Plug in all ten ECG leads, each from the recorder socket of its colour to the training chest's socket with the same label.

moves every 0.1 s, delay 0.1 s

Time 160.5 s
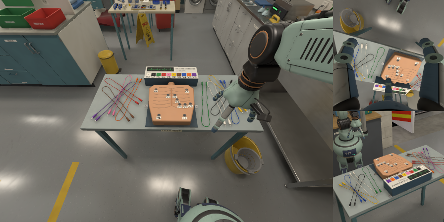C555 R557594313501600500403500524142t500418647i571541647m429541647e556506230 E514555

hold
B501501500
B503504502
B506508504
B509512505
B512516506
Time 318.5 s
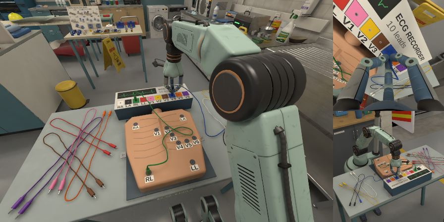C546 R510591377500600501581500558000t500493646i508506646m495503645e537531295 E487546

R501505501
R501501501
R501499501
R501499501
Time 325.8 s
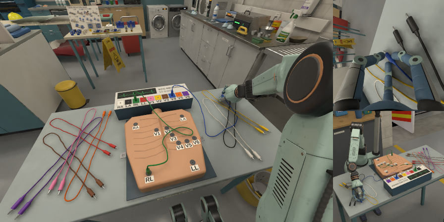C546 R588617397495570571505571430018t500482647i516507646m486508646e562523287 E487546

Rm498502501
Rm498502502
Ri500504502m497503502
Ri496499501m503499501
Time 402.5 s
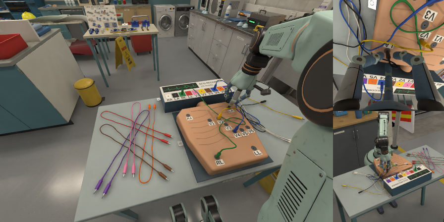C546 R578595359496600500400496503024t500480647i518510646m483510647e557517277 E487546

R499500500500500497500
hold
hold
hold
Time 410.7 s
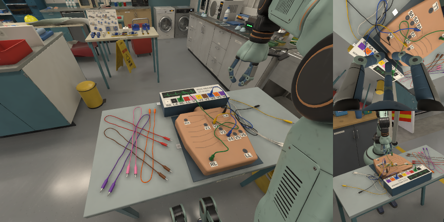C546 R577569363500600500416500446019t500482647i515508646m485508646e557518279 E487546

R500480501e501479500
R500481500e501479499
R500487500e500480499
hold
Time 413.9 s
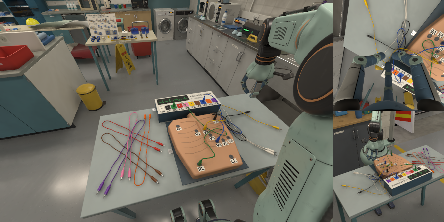C546 R602588366522597504404523483019t500482647i515509646m485508646e560519282 E487546

R529525501501516490500
R528524501500516490500
R528525502499516490500
R529526502499515490500
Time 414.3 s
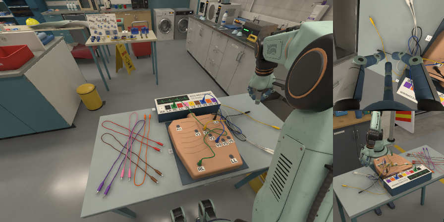C546 R615599366536593497407536506019t500482647i515509646m485508646e563523288 E487546

R529526502498515490500
R529526502498516490500
R529526502497516491500
R529526502496516491500
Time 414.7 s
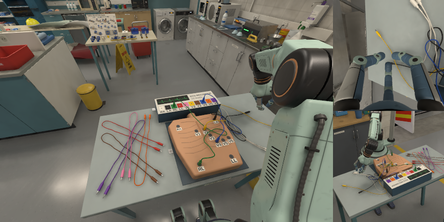C546 R628610367547587485417549526019t500482647i515509646m485508646e568531299 E487546

R529526502496516491500
R528526502496515491500
R528526502495515491500
R526524502495514492500
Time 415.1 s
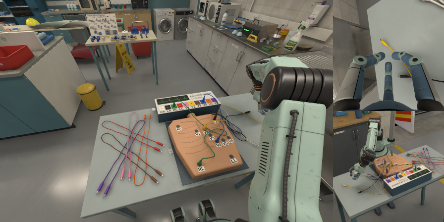C546 R641621367552579468432561541019t500482647i515509646m485508646e576546311 E487546

R523520502496511494500
R518516501497508496500
R514513500498506497500
R509508500
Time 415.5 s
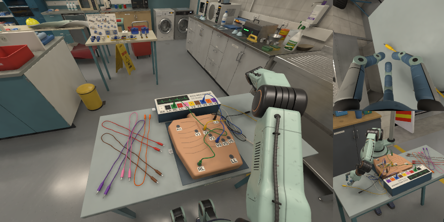C546 R651630368552572454446569548019t500482647i515509646m485508646e583564319 E487546

R506504500
hold
R501501501
hold
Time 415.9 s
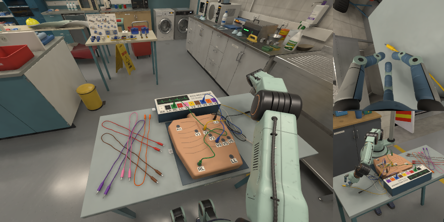C546 R654632368552571452448570548019t500482647i515509646m485508646e585568321 E487546

R500500500
hold
hold
hold
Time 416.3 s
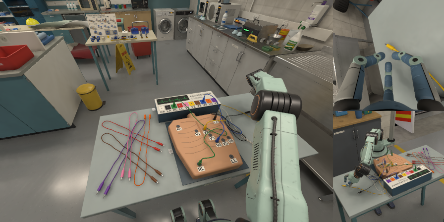C546 R654632368552571452448570548019t500482647i515509646m485508646e586569321 E487546

R503502495499497500500
R506504490499494500500
R509507485500490500500
R510512482500488500500
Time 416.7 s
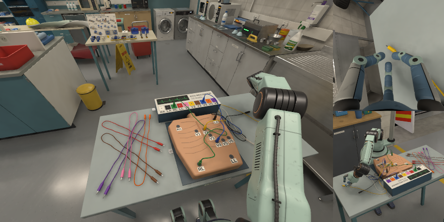C546 R656633365555570455445571544019t500482647i515509646m485508647e585565319 E487546

R508516485500489500500
R505517492500492500500
R503515497
R502511499
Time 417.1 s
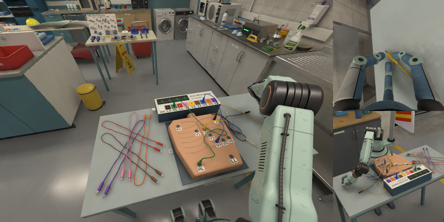C546 R659640360561570463440571536019t500482647i515509646m485508647e584556315 E487546

R502506499
hold
Rm499502501
Ri500502501
Ri494498501m506498501
Ri491496497m510496497
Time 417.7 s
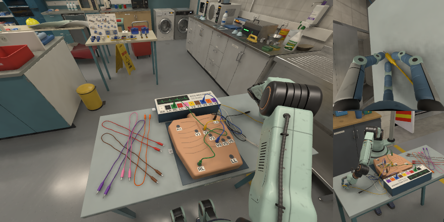C546 R660642360561570464439571536018t500482647i515508646m485507646e585557315 E487546

R500501500500499500500m509496496
R500501500i495500497m506499497
Rm505501498
hold
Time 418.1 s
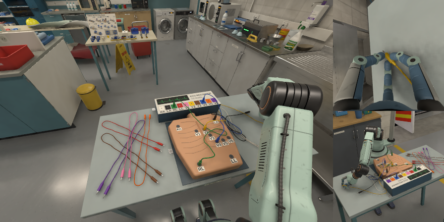C546 R660642360561570464439571535013t500482647i512505646m489505646e584557315 E487546

hold
hold
hold
hold
R500495500
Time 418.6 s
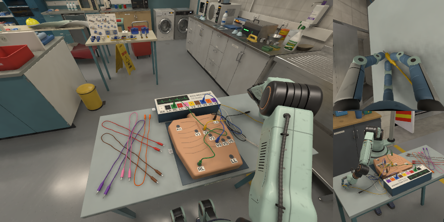C546 R660642360561570464439571535013t500482647i512506646m489505646e584557315 E487546

R500491500
R500493500
hold
hold
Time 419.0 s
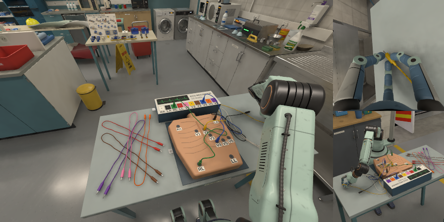C546 R660640360561570464439571535013t500482647i512506646m489506646e584556315 E487546

Ri490495497m509496497
Ri481491491m518491490
hold
Ri483495491m517495491
Ri484498492m516499492
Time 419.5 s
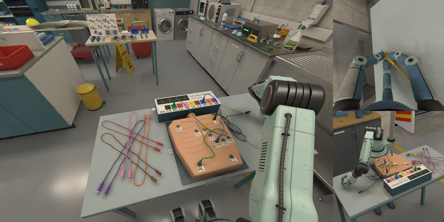C546 R660640360561570464439571535010t500482647i511501646m490500645e584556315 E487546

hold
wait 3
R498493500
R496486501501501501500
R491482502503504504500
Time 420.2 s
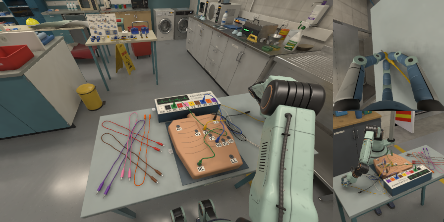C546 R659639360561570464439571535010t500482647i511501646m490500645e584555314 E487546

R485480503504508507500
R478478505506511509500
R473478506507512510500
R470480506508512510500
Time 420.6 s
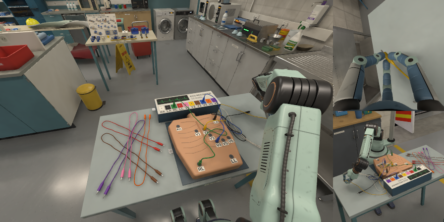C546 R653631361551578463437563546010t500482647i511501646m490500645e583551312 E487546

R468482506508513510500
R468483506509513509500
R467486506509513509500
R466486505510513509500
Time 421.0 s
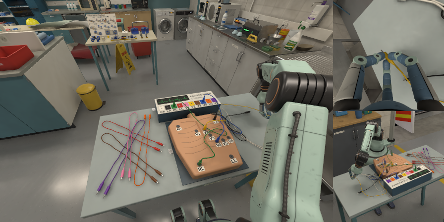C546 R639623364533588466440547564010t500482647i511501646m490500645e580546310 E487546

R466487506511513508500
R467488506511512508500
R466489506511512508500
R466489505511513507500
